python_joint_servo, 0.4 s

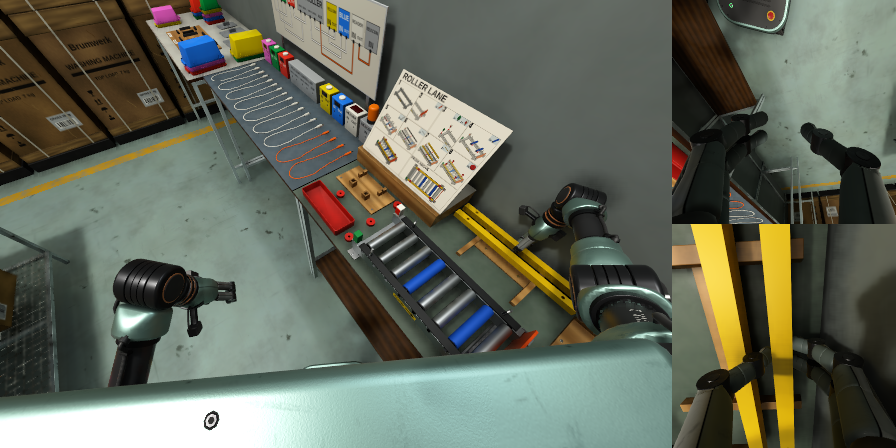R joints 29 43 39 37 -80 27, 458 -634 27, 0 0 -100, 51 -86 0, 15, tips 0 -19 145, 12 14 146, -12 14 146. L joints -19 19 140 17 -107 -66, 330 272 129, 21 0 -98, -15 99 -3, 36, tips 0 27 145, 12 -26 146, -12 -26 147. Torso joints 890. Base. Camera 121 -3 731, 56 -5 -83, -8 -100 0
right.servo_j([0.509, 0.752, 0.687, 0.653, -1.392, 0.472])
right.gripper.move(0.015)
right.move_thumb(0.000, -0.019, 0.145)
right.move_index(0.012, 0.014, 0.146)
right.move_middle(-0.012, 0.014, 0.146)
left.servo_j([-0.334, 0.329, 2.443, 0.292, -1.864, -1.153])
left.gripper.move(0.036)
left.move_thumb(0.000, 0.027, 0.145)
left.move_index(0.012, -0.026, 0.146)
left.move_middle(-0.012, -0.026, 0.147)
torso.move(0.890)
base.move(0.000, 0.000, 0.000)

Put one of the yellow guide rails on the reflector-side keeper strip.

right.servo_j([0.385, 0.867, 0.983, 0.797, -1.568, 0.611])
right.gripper.move(0.001)
right.move_thumb(0.000, 0.015, 0.125)
right.move_index(0.012, -0.011, 0.134)
right.move_middle(-0.012, -0.011, 0.133)
left.servo_j([-0.339, 0.332, 2.446, 0.293, -1.861, -1.150])
